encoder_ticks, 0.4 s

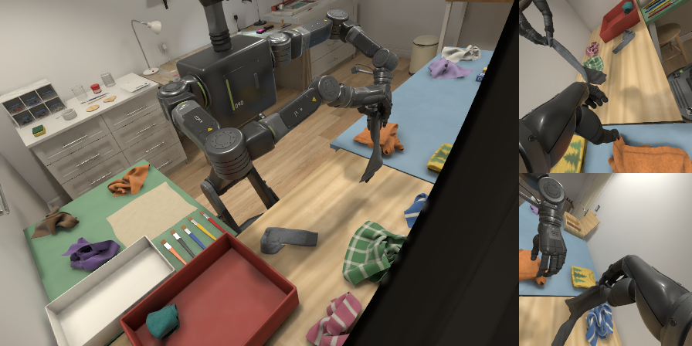R joints 86 13 -83 100 54 -42 37, 447 184 1116, 20 37 -91, 42 80 42, 0, tips 16 44 121, 22 59 125, 4 57 124, -13 55 122, -28 57 110. L joints 82 90 -97 110 121 -50 -62, 347 350 968, 3 -7 -100, -40 91 -7, 60, tips 15 -9 124, 21 -84 125, 4 -84 125, -13 -85 122, -28 -87 109. Torso joints 358. Base. Camera 843 -561 1619, -63 44 -64, 68 72 -17
3022,2200,1105,3183,2658,1575,2470,0,16,44,121,22,59,125,4,57,124,-13,55,122,-28,57,110,2978,3067,945,3304,3429,1478,1338,60,15,-9,124,21,-84,125,4,-84,125,-13,-85,122,-28,-87,109,358,0,0,2048

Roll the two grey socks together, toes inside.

3013,2122,1085,3022,2713,1639,2376,0,17,51,119,21,52,122,4,56,123,-13,55,122,-28,57,110,2978,3067,945,3304,3429,1478,1338,60,15,-9,124,21,-84,125,4,-84,125,-13,-85,122,-28,-87,109,358,0,0,2048
